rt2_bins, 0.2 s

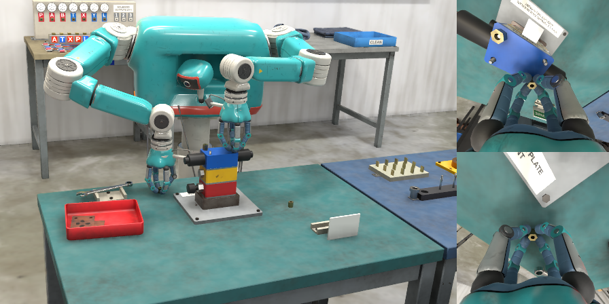R 380 -157 14, 0 -1 -100, 32 -95 1, 13, tips 0 -14 123, 14 0 124, 0 13 124, -14 0 123. L 495 29 180, 0 2 -100, -100 3 0, 8, tips 0 10 122, 12 0 123, 0 -12 122, -9 0 123. Base. Camera 1977 -307 707, -92 20 -34, 19 98 5

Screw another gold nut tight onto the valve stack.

0 127 128 128 128 128 128 255 128 131 128 125 128 128 128 124 128 131 128 128 128 128 128 126 130 39 255 128 128 128 128 128 128 128 128 128 128 128 128 128 128 128
